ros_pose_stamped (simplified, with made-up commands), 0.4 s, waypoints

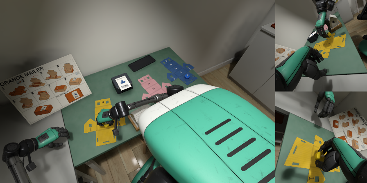R 470 33 74, 10 -6 -99, 79 61 4, 28, tips 15 25 124, 21 68 125, 3 68 125, -13 62 122, -27 64 110. L 562 245 91, -2 -26 -97, 1 97 -26, 30, tips 15 -25 124, 21 -69 125, 4 -69 125, -12 -70 122, -27 -72 109. Base. Camera 91 170 861, 40 -44 -80, -75 -66 -2
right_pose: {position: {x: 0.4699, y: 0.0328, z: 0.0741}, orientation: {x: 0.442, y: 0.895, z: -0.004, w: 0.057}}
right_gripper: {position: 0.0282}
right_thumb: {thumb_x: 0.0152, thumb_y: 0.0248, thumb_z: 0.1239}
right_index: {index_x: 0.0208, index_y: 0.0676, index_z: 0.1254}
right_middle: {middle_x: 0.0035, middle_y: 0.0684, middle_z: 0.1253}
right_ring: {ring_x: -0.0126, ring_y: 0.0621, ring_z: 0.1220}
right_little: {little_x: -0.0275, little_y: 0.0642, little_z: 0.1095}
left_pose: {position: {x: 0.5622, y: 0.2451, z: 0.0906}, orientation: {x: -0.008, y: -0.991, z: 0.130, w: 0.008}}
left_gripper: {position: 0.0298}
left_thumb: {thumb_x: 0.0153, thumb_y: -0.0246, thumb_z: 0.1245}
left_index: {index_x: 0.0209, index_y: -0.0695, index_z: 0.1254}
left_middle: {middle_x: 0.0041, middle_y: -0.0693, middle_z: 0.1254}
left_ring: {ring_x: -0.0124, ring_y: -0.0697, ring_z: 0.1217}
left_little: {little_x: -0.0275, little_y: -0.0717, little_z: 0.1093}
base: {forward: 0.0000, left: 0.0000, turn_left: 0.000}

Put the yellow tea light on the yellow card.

right_pose: {position: {x: 0.4539, y: 0.0683, z: 0.0638}, orientation: {x: 0.441, y: 0.896, z: -0.003, w: 0.057}}
right_gripper: {position: 0.0139}
right_thumb: {thumb_x: 0.0163, thumb_y: 0.0364, thumb_z: 0.1215}
right_index: {index_x: 0.0204, index_y: 0.0597, index_z: 0.1235}
right_middle: {middle_x: 0.0039, middle_y: 0.0634, middle_z: 0.1241}
right_ring: {ring_x: -0.0126, ring_y: 0.0624, ring_z: 0.1220}
right_little: {little_x: -0.0274, little_y: 0.0645, little_z: 0.1095}
left_pose: {position: {x: 0.5772, y: 0.2300, z: 0.0812}, orientation: {x: -0.088, y: -0.987, z: 0.134, w: 0.010}}
left_gripper: {position: 0.0287}
left_thumb: {thumb_x: 0.0152, thumb_y: -0.0246, thumb_z: 0.1244}
left_index: {index_x: 0.0209, index_y: -0.0697, index_z: 0.1254}
left_middle: {middle_x: 0.0041, middle_y: -0.0692, middle_z: 0.1254}
left_little: {little_x: -0.0274, little_y: -0.0716, little_z: 0.1093}
base: {forward: -0.0002, left: 0.0000, turn_left: 0.000}
